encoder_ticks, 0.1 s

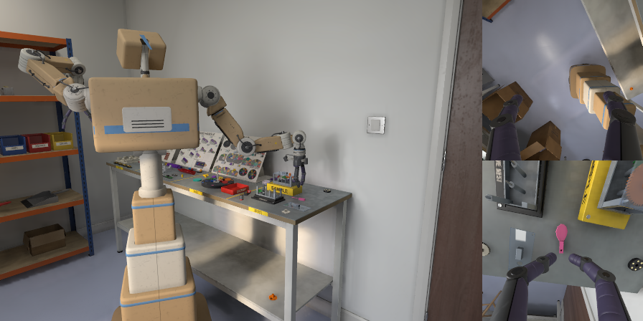R joints -8 29 98 75 21 -103 -66, -71 -717 87, 0 -5 -100, 63 -78 4, 19, tips 0 -18 146, 0 18 147. L joints 142 47 -124 114 -84 33 -122, 335 350 380, 0 0 -100, 0 -100 0, 126, tips 0 75 146, 0 -74 147. Torso joints 626. Base. Camera -1455 -25 501, 95 -26 -19, -27 -96 -1
1958,2378,3166,2900,2284,881,1295,19,0,-18,146,0,18,147,3661,2586,639,3340,1095,2421,658,126,0,75,146,0,-74,147,626,0,0,2048

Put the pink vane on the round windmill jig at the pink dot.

1964,2408,3181,2794,2265,932,1286,18,0,-18,146,0,17,147,3661,2585,639,3340,1095,2420,658,126,0,75,146,0,-74,147,626,0,0,2048
